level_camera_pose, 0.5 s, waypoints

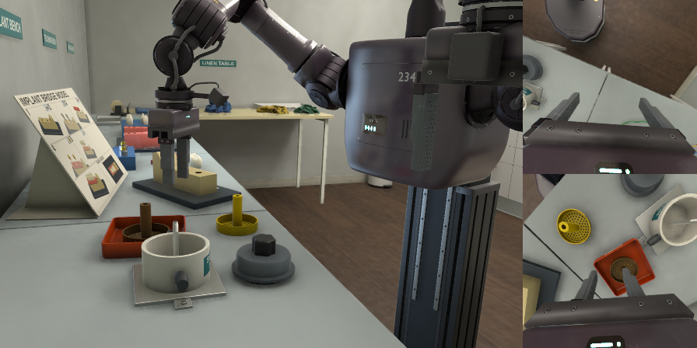R -151 188 785, 0 100 0, -27 0 -96, 46. L 196 80 380, 0 100 0, 58 0 -81, 110. Base. Camera 310, 1 23 97, 100 -2 0
R462547446500600500473500404046 L549520345500600500558500419110 B500500500

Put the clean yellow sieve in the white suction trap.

R489550460500600500472500404046
